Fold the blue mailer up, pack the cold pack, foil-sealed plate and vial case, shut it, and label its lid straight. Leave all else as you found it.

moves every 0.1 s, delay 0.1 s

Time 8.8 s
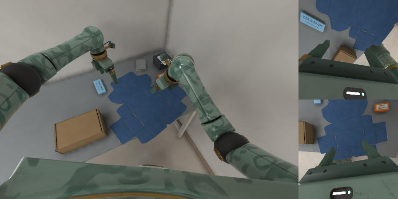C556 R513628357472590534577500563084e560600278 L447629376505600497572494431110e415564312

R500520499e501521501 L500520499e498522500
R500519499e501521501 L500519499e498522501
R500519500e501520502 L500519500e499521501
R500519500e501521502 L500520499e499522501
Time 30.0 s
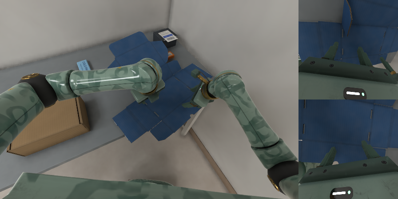C556 R546628341471587540549478585080e594602259 L503616336506595530584479550071e428571310

R511500498510477491500 L524504520479490503500
R511499498509477491500 L515518512487494501500
R511499498509477491500 L506532505495497500500
R511499498510477491500 L500539501
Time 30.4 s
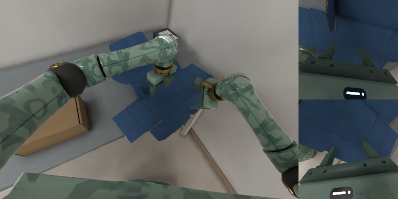C556 R550628341469586541513460591080e600599256 L512619344500600500577500564071e447567312

R511500497510477491500 L499538499
R512500497509477490500 L500530499
R511499498509477490500 L500519500
R511499499510477491500 L500509500
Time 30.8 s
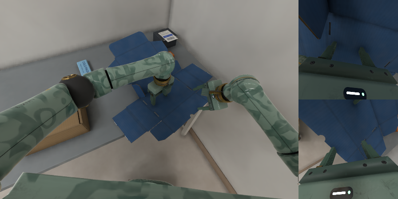C556 R556628340467584542474449582080e607595254 L512635344499600499576501565071e450574309

R511499499509479492500e508495494
R507500499505487495500
hold
hold
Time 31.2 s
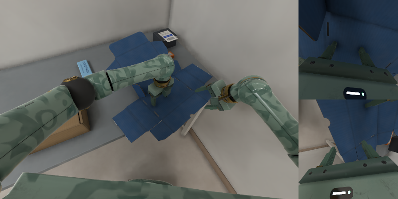C556 R560628339464583542447445564080e610593252 L513636345500600500576500565070e450575308

hold
R497514503503500502500 L499507499
R495525506505500504500 L499510499
R492517509504500504500
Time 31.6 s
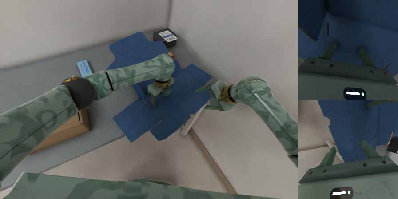C556 R559630340463582544447443563080e610594251 L513636345500600500576500565070e450575309

R490501512502500502500
R492489510
R494482508499500499491
R493481509496500496500
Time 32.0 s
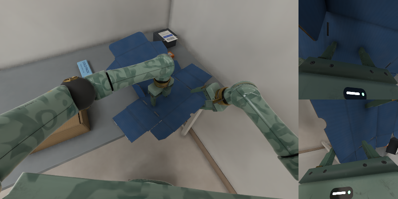C556 R556632343461579546449439561081e606597253 L513636345500600501576500565070e450575309

R490483511492500494500
R489488512489500492500
R490493512487501490483
R491496511486501489500
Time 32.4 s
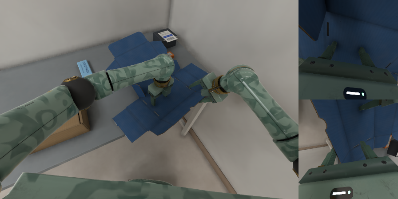C556 R553626347468587537443451566073e604592265 L513636346500600501575500566070e450575309

R492499510486500488473
R493502509486500488500
R494504509486500488469
R497503506487501489500 L499510498
